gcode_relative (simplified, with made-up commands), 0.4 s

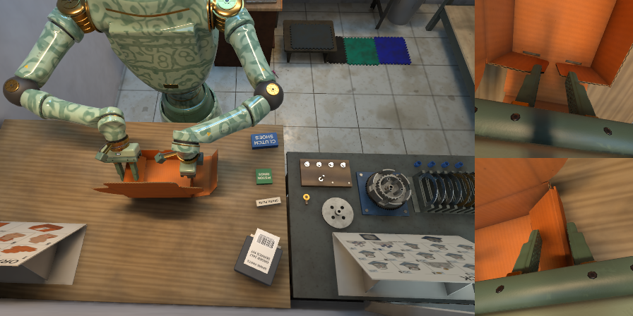R 554 -97 72, 55 6 -83, 1 -100 -7, 35. L 529 113 79, 0 -10 -99, -100 -2 0, 34. Base. Camera 894 290 984, -41 -2 -91, -1 100 -1

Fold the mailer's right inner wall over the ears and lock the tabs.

T1 G91 G1 X0.3 Y-0.3 Z-0.1 A0.0 B0.0 C0.0 S35.2
T2 G91 G1 X0.1 Y0.5 Z-2.0 A0.2 B0.1 C0.5 S34.1
